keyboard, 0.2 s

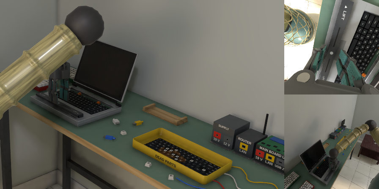R -298 708 1720, 1 100 0, 69 0 72, 42. Camera 779, 3 37 93, 100 -7 0

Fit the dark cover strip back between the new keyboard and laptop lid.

> f10 s1
